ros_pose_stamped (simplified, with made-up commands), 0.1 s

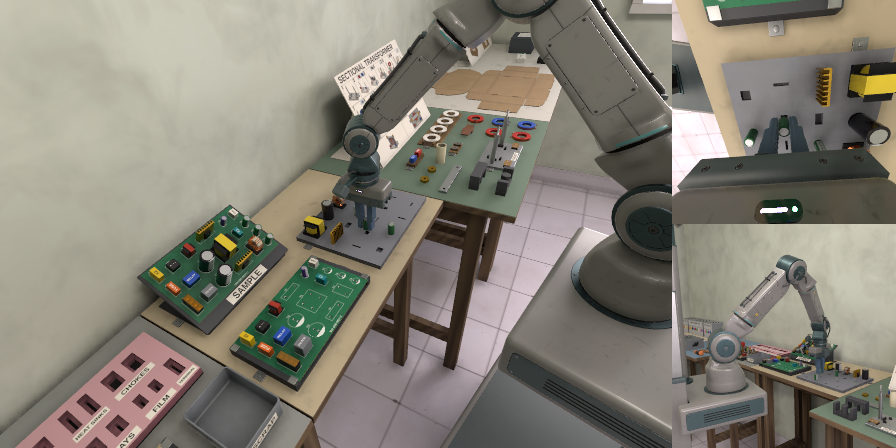R 552 93 843, 0 0 -100, 98 22 0, 14. Base. Camera 99 608 1398, 57 -53 -63, -73 -68 -9
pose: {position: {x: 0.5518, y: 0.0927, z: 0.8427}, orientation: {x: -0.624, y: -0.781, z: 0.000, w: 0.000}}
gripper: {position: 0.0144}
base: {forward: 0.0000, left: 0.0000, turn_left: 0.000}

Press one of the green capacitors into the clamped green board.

pose: {position: {x: 0.5410, y: 0.1105, z: 0.8669}, orientation: {x: -0.625, y: -0.781, z: 0.000, w: 0.000}}
gripper: {position: 0.0003}
